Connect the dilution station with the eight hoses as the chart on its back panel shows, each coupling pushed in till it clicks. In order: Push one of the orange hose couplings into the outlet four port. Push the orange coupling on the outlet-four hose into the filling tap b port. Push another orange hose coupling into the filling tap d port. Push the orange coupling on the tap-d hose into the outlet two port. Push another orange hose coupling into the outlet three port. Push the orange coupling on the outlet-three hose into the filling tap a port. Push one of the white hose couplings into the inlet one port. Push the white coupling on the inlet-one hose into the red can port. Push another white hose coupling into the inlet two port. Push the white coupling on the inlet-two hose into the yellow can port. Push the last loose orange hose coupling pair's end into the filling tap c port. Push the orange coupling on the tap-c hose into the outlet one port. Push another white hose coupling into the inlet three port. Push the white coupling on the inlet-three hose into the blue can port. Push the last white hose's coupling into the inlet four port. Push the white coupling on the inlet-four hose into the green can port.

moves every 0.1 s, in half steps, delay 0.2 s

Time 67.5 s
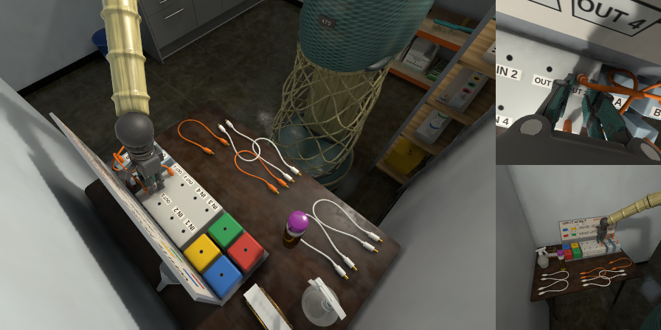C560 R419677336486598484429501570026e428553445

R508504512
R519504521
R524500524
R524492524
R514470514
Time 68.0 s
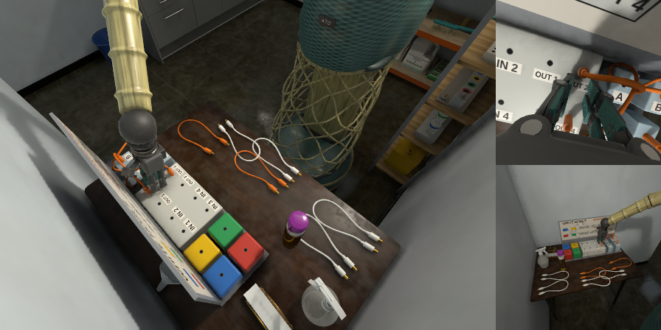C560 R422677339486598485429501570027e428550447

R507444508
R505412507
R507390508501502498500
R506384515506512492500e506444538
R500398528512524484500e505456535
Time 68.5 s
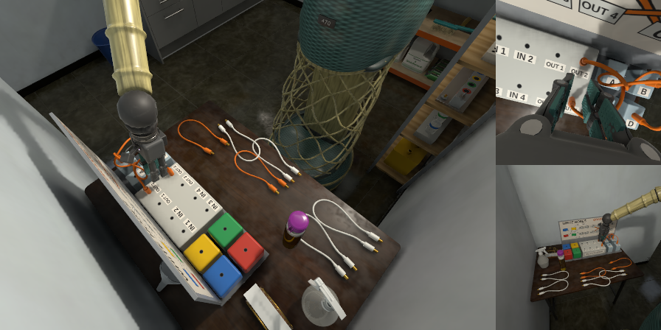C560 R424659342486598484429501571027e428540454

R489434552517534478500
R483474576520542472500
R487502584519548469500
R500516580518548465500
R526530564513548464500
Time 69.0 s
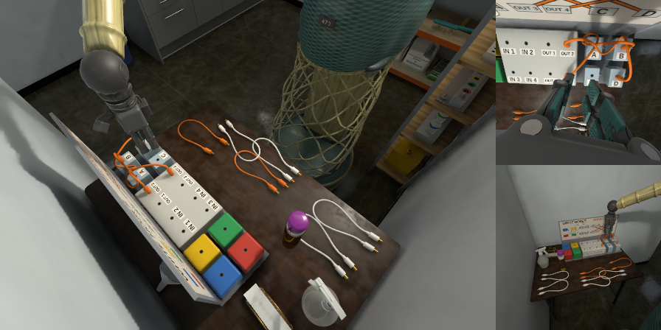C560 R422644358504600500456502590027e425535467

R544540553512548463500e472534539
R549548547509548463500
R552552544504550463500
R555556544500548462500
R553556542497548462500
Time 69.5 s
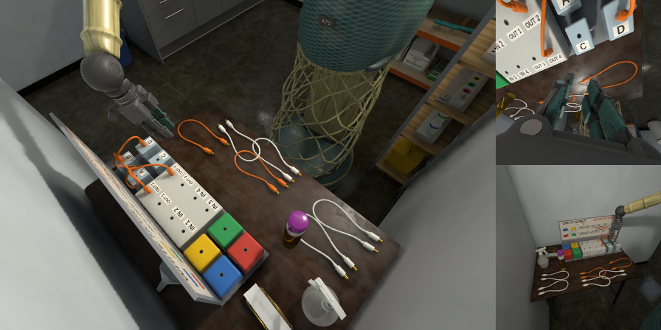C560 R432655373537593499501501600027e416545480

R553562542493546464500e468566582
R553568542491544467500e467586596
R547576537489542468500e468608597
R538584533488538473500
R524578522491526483500e486588556
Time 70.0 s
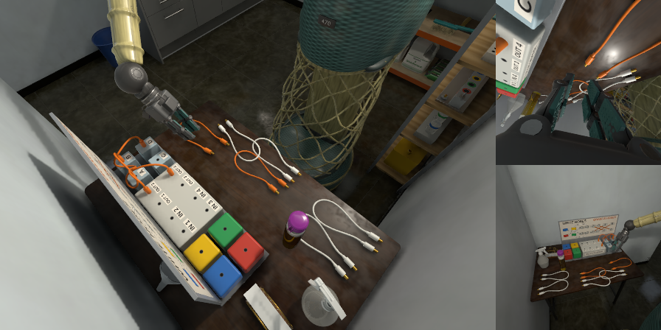C560 R446672383558577474541500591027e408566502

R511560509e492572529
R504534501
hold
hold
hold
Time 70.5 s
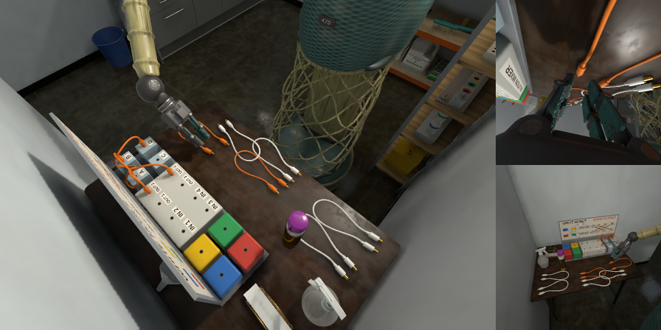C560 R449685386561571464551500586027e406580509

hold
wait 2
R513518490
R524538483
R521544483501500498500
R510536490
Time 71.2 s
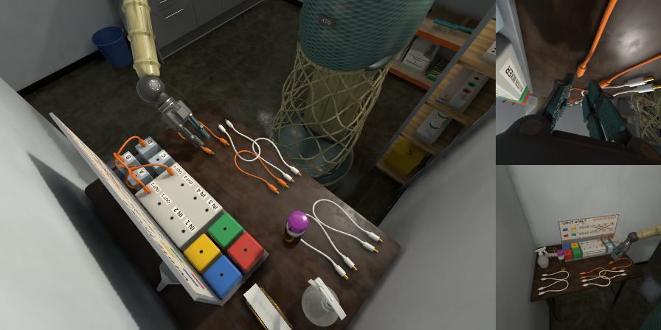C560 R451688385561571464551500586027e406582505

R504524498
R502514501
R502508501
hold
hold
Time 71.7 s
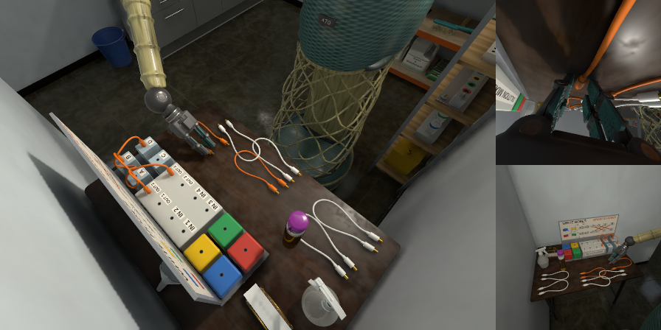C560 R453695383561571464551499586027e406586503

R501504498500500500473
hold
hold
hold
hold
hold
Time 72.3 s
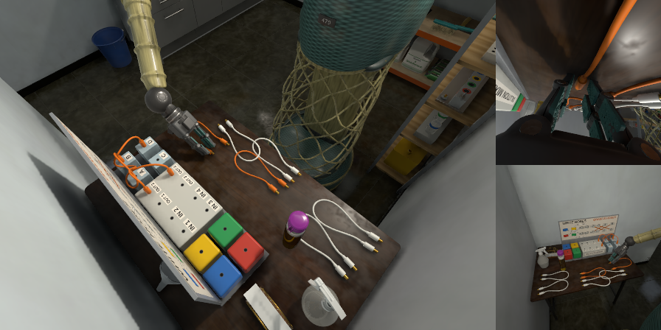C560 R453695383561571464551500586025e406586503

hold
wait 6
R502478501503498502500
R501450498505494509500
R501428486511482522500e507424462
R499420469518472535500e517396424
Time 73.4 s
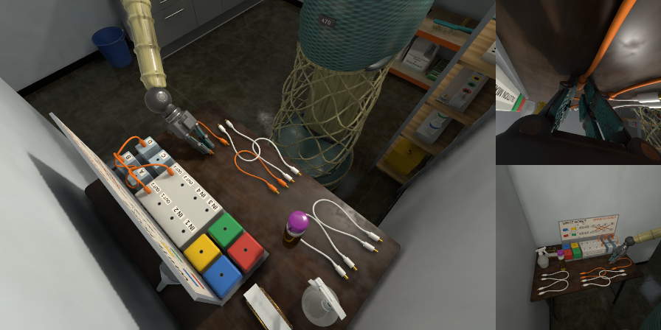C560 R453692383560572465551500586015e406582502

R495426455521466545500
R493436445518466551500
R493442445516466554500
R492442450513464554500
R492442453509464553500
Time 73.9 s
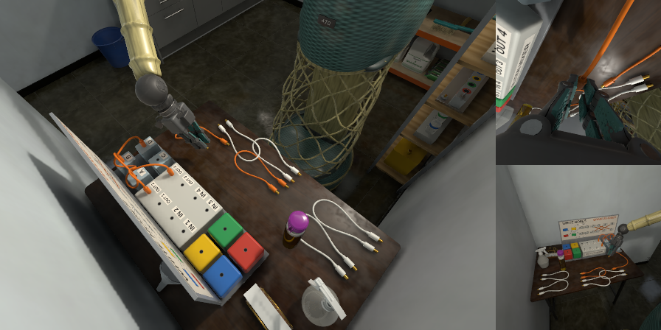C560 R452674373536593490526501597015e415553476

R492442453505464555500
R493442454502464555500
R493442454497464554500e595402423
R493448448493464553500e597412427
R492458443490464554500e596430428
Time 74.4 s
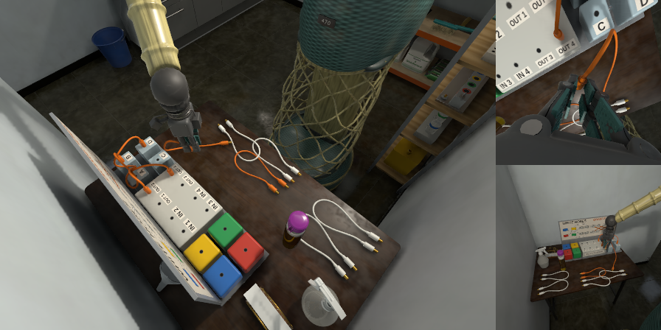C560 R449659361489599499493500600015e436526453

R491478434486464553500
R491500431484466552500
R493534448482468547500e568504419
R497562469480470541500e551530420
R498568486483478527500e534538435
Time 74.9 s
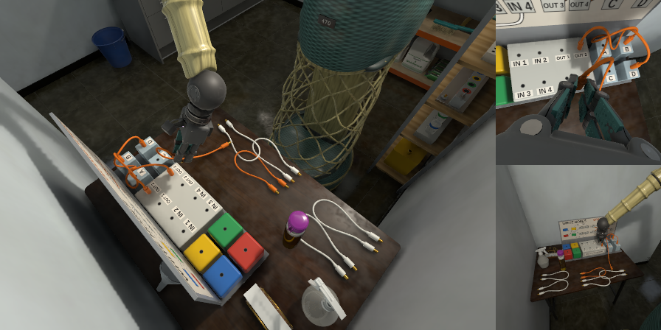C560 R447654344448583478461500592015e458517433

R502558497493490512500
R503534500
hold
R500502500
hold
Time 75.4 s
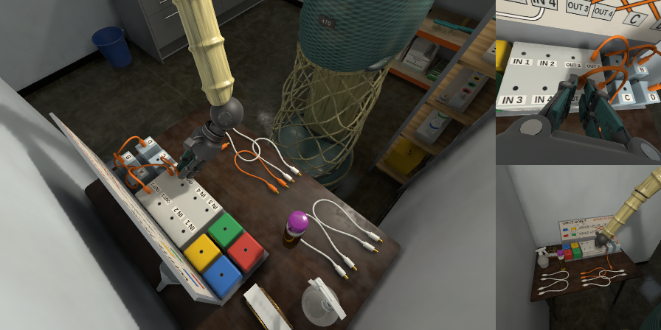C560 R447668342439571465450500587015e462524423

hold
hold
hold
hold
R503510500501500498500
R501522498504500498500
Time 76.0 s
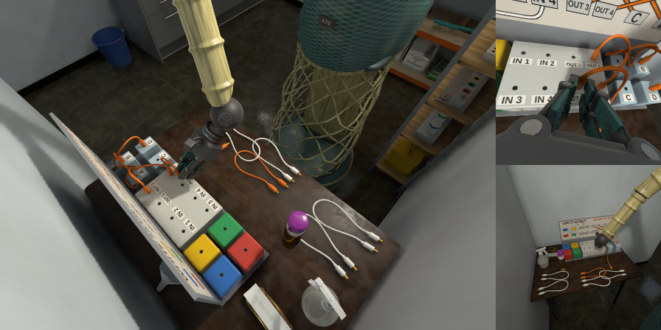C560 R447668342439571465450500587015e462524422

R498524496
R497518495
R498508499
hold
R500500500
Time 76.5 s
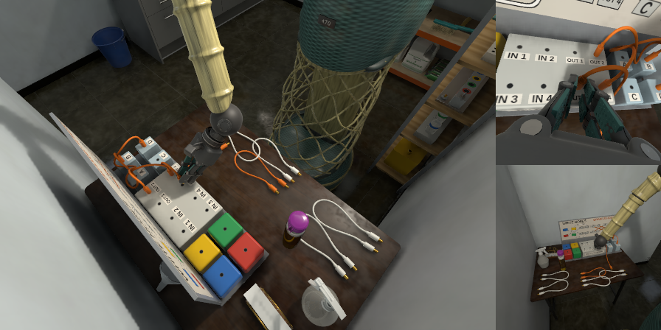C560 R446673341440572466450499587015e461528420

hold
hold
hold
R498502499
R495506496498498499500
R494508495
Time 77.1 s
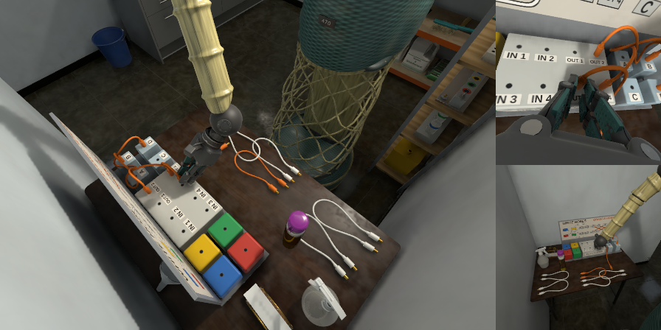C560 R446673341440572466450499587015e461528420

R494508495
R497508498
R501506498
R503506500
hold
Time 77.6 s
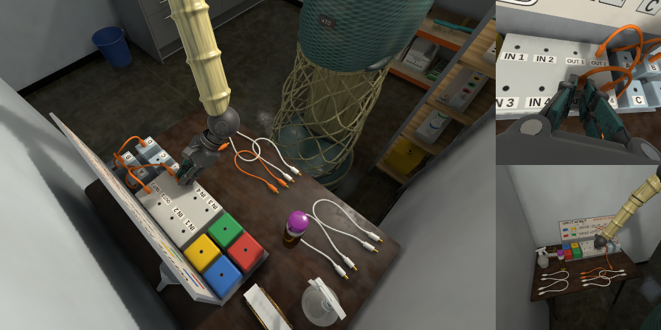C560 R445674340440572465449500586015e460530420

hold
R500504500501500498500
hold
hold
R502500501507500488500
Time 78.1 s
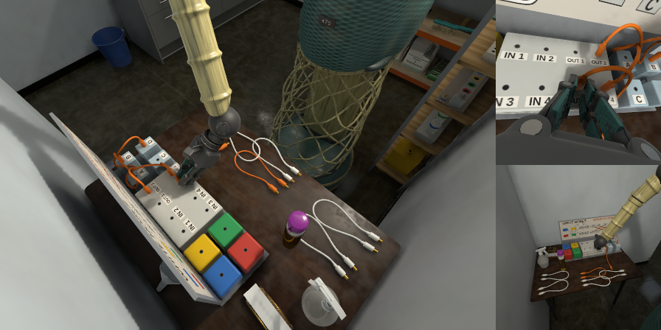C560 R445675340440572465450500586015e460530420

R503500502516500474500
R503500502518500468500
R503498502518500468500e472496529
R501496498518500468500
R501494498518500468500
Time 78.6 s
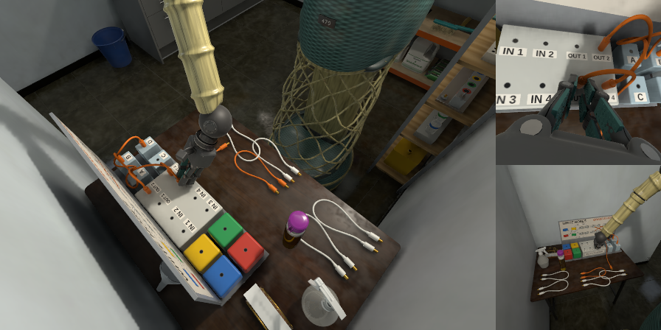C560 R445675340454584473450500586015e457528424

R501494498516500467500
R500494497516500467500
R498494499517498470500
R500496497515498471500
R501504498507500485500
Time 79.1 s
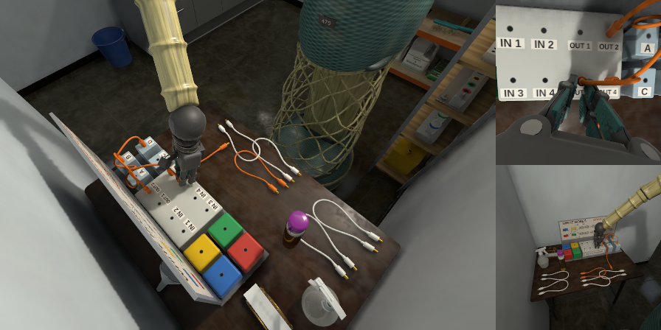C560 R445673340480598490450499587015e441537435

R502514501497500500500
R503522502494500508500e517490485
R502526501495500509500
R500526500498500506500
R499526502498498503500
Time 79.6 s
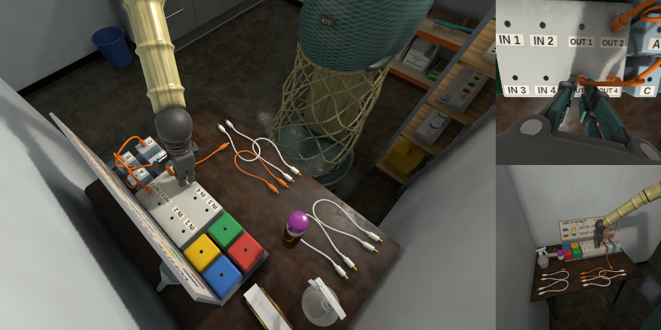C560 R445674340485598491450500587015e441537435

hold
hold
hold
R499512502
R500506500503500500512
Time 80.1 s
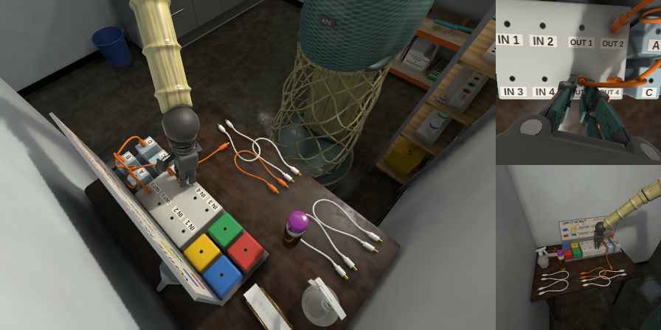C560 R445675340482598488449501586015e443536434

R500504500
hold
hold
hold
hold
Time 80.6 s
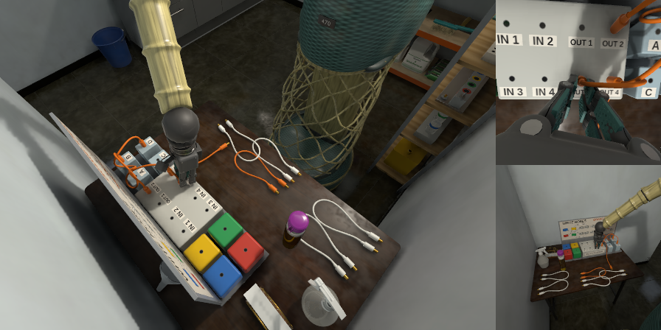C560 R445675340482598489449500586015e443537434

hold
hold
hold
hold
R511500506
R523500513
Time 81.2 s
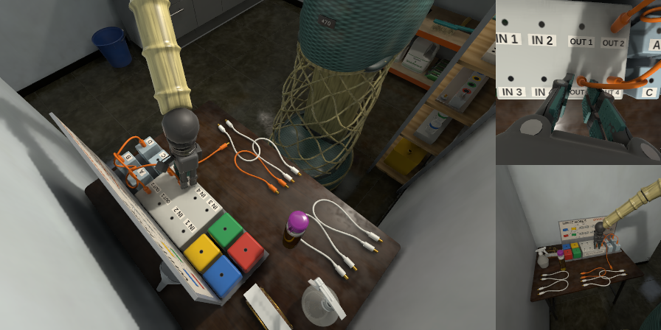C560 R445675340482598490449500586027e442537434

R527494517
R526486516
R517464511
R511442506
R507408503e504448537
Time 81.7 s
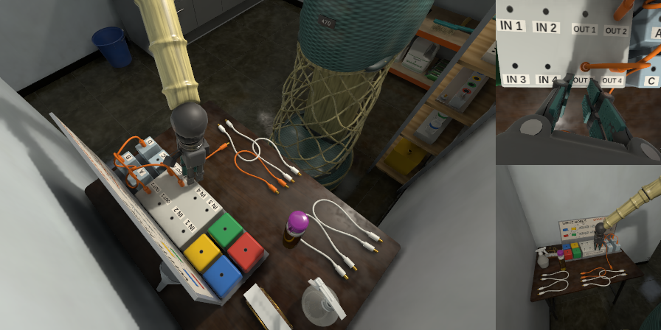C560 R451672344482598489449500586027e444532435

R509388507502500497500e501442550
R514402524511498483500e473472566
R517442547519496469500
R516500567527494457500
R519544579530492453500
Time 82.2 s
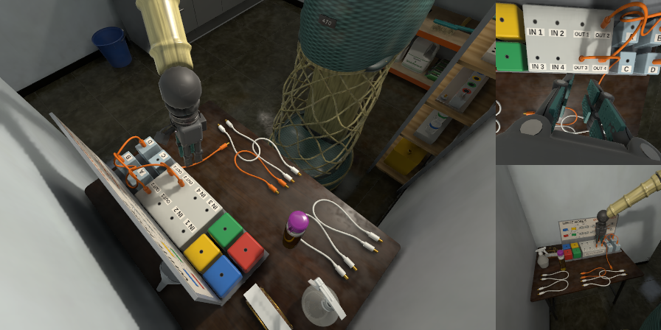C560 R454649349492600496448500585027e439524450

R522564584533492449500
R521566583533492449500e440604524
R521570583534492451500e453602514
R520574580533492452500e461606507
R519584572532492457500e470612496
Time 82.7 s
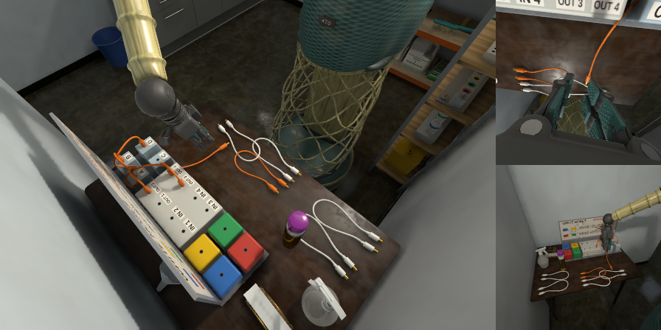C560 R459663371535590525442500581027e422548458

R516592564530494463500e480608487
R510582539519496477500e492580481
R504560514507498491500
R503530502
R502510501500500500500
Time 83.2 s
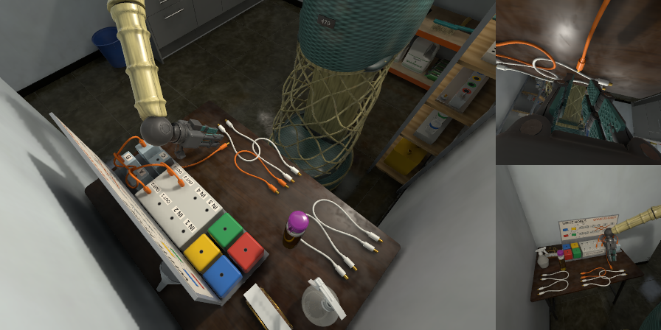C560 R462684384555571544438500578027e418572456

hold
R500500500
hold
hold
hold
hold
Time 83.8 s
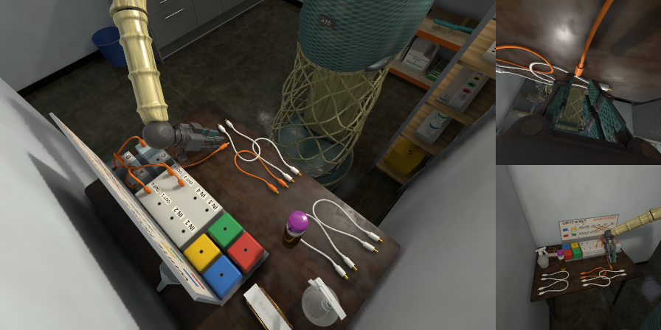C560 R463685384556571544438500578027e418573455

R518520507502498501500
R533540513502496501500
R528546513
R513536506
R505526504
R502516501
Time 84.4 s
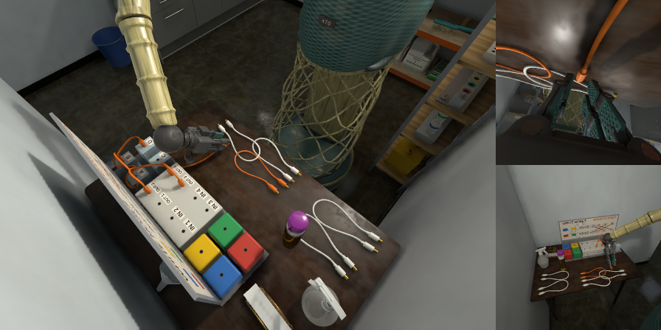C560 R467693386554571545436499577027e418577453

R501506498
R501506498500500500500
R500506500500500500473
hold
hold
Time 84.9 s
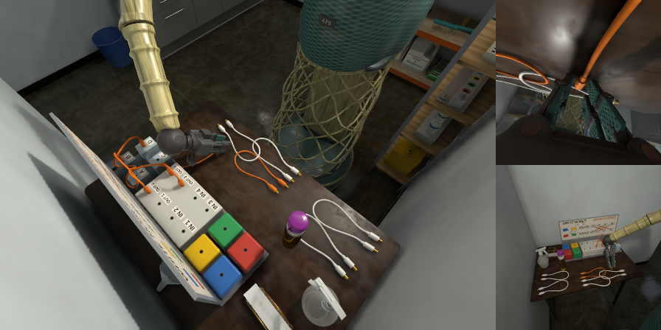C560 R468695387555570545437500577027e418579453

hold
hold
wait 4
R499480502499498504500e502476501
R497452500494498508500e500446513
R479428494483498522500
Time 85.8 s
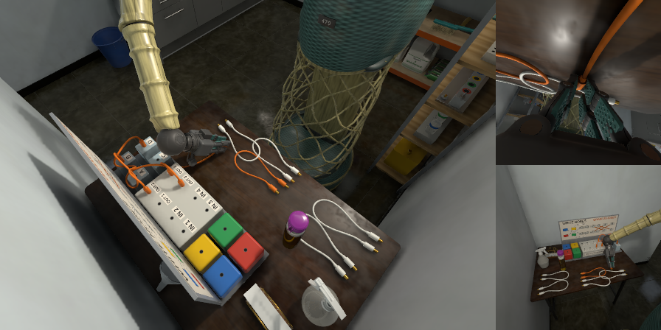C560 R468694387554571545436500577015e418577453

R459422490473498534500
R440430485466496539500
R430444482463496542500
R428452481462496544500e514404547
R430454482461496546500e520404542
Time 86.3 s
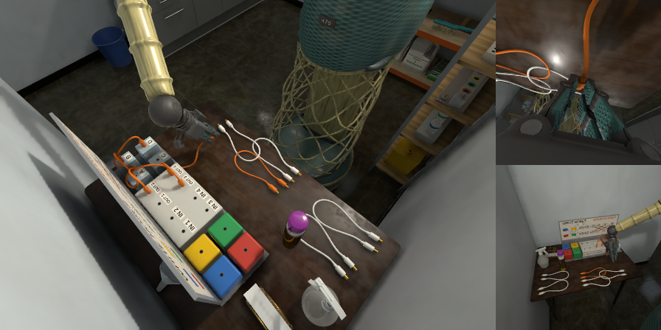C560 R455677384528593525434500576015e419552465

R430456482461496546500e524410537
R431456481459496544500
R429460479458496546500
R432466476459496544500e544422499
R441482468463496540500e534452483
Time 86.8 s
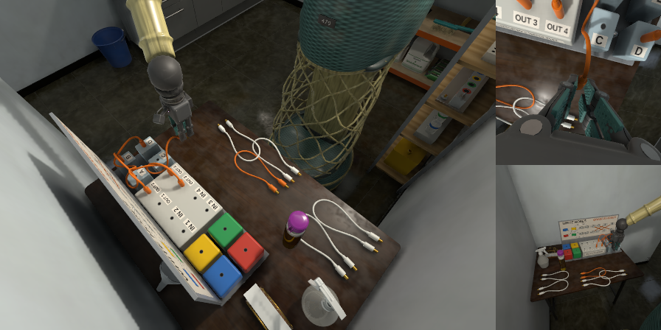C560 R436665378487598488432500573015e425529474

R450500463468496536500e505500484
R449514454468498533500e477544494
R440524444467498532500e457580499
R433526433469498532500e463582486
R425520424478498521500e482564465
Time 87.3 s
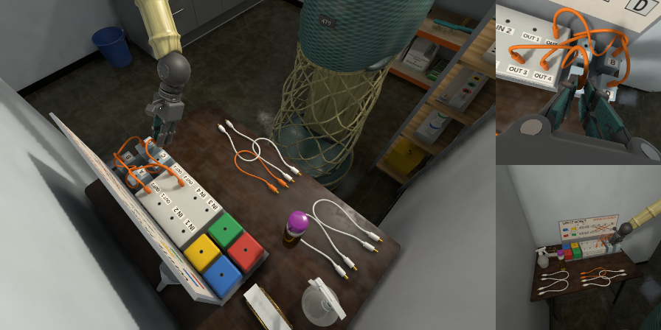C560 R421665367458581459430500571015e425531472

R427512421488498511500e496540461
R448504446495500506500
R476502476
R491500493
hold
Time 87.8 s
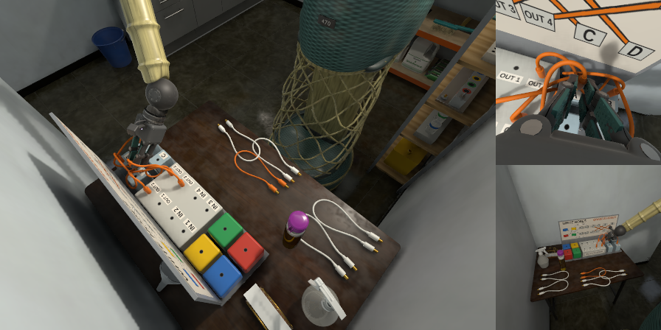C560 R406668352450571450429500570015e423540464

hold
hold
hold
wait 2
R498510499504500495500
R497520498506500492500
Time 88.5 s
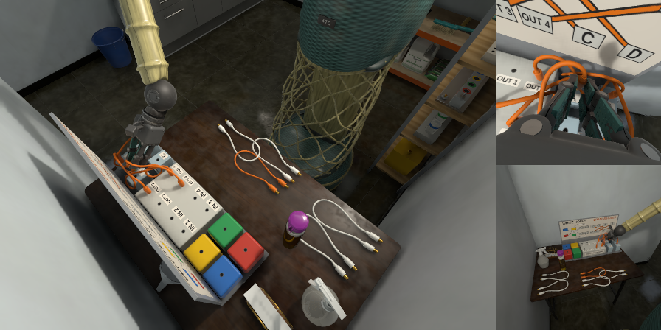C560 R405668352450571450429500570015e423541464

R495522493
R495516493
R498508496
hold
hold
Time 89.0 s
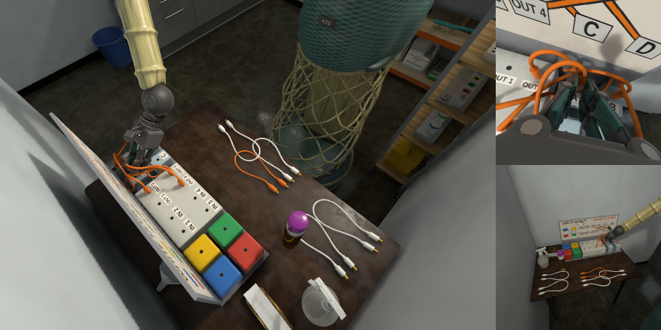C560 R404672351453574452429500570015e424542461

R498504499500500497500
R497508495
R495510493
R495510493
R498508496
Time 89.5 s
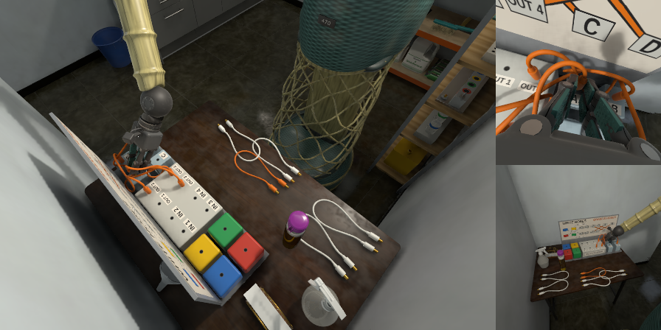C560 R403674350454575452429501570015e424543460

R501506498
hold
R500504500
hold
hold
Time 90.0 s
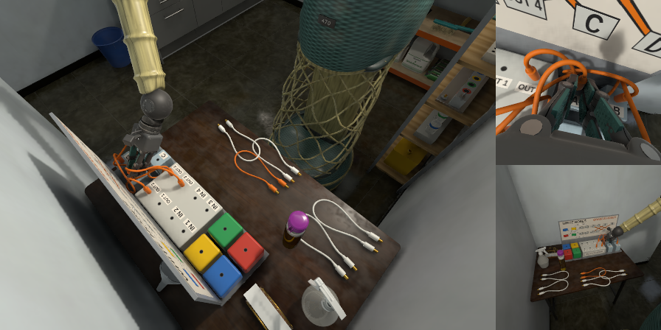C560 R403675349453574452429501570015e424544459

R503504502512500489500e522472476
R503502505522500479500e547446451
R505500504525500479500e551448449
R503498502522500482500e532472467
R498494499521500481500e503498493
R498494499520502478500
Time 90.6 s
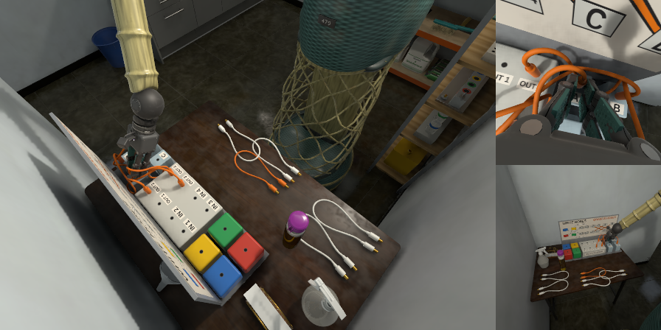C560 R404675350464585463429500570015e432536451

R500494500524502476500
R500494500524500476500
R500494500524498476500
R498494499523498475500
R500500500515500484500
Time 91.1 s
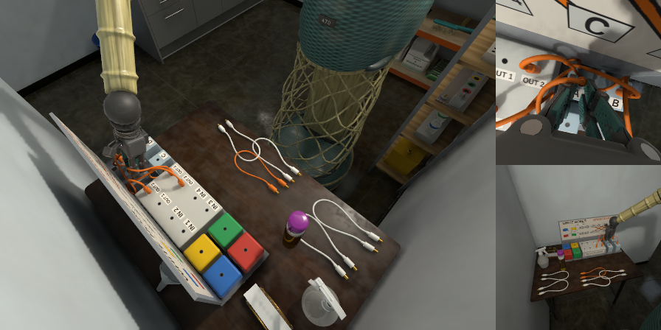C560 R403674349483597483429500571015e425546454

R502510501502500497500
R503518502495500506500
R502524504493500505500
R500526503496500505500
R499528502498500503500
